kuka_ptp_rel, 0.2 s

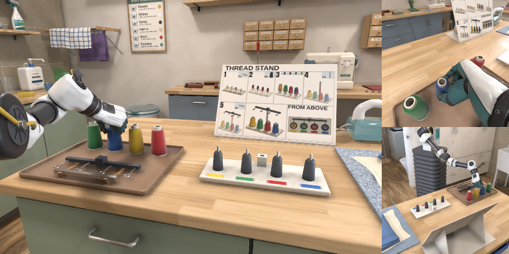R joints 42 2 48 -37 -56 106, 696 -340 79, 58 8 -81, 13 -99 0, 21, tips 15 20 124, 15 70 125, 6 44 71, -10 40 64, -21 39 58. Torso joints 436. Base. Camera -147 -407 317, 94 -22 -28, -23 -97 -2

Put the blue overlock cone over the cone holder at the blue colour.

PTP_REL {A1 0.00, A2 -0.07, A3 3.21, A4 1.15, A5 -2.58, A6 -2.23}
GRIP(6.2)
SET_index({index_x 0.8, index_y -1.4, index_z 0.3})
SET_middle({middle_x 0.1, middle_y 0.1, middle_z -2.3})
SET_ring({ring_x 0.0, ring_y 0.0, ring_z -2.2})
SET_little({little_x 0.0, little_y 0.1, little_z -1.8})
